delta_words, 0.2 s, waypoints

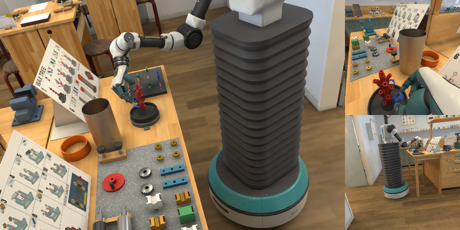R -278 714 1081, 46 82 -35, -61 0 -80, 14, tips 15 27 124, 16 67 125, 7 43 70, -10 41 63, -22 40 57. Base. Camera 1657, -10 60 79, 99 16 0

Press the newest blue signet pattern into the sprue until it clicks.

R left 9 up 9 away 5 ccw 1 close 5t501504501i499497501m500500504r500500503l501499503 B500500500
